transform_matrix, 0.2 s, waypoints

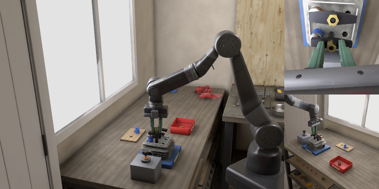R 438 323 163, 0 0 -100, -73 -68 0, 26. Base. Camera -633 1105 785, 79 -52 -31, -56 -83 -4
matrix: 0.683 -0.730 0.002 0.438 -0.730 -0.683 0.000 0.323 0.002 -0.002 -1.000 0.163; gripper: 0.026
base: 0.000 0.000 0.000

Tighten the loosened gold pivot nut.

matrix: 0.940 -0.340 0.001 0.438 -0.340 -0.940 0.000 0.323 0.001 -0.001 -1.000 0.163
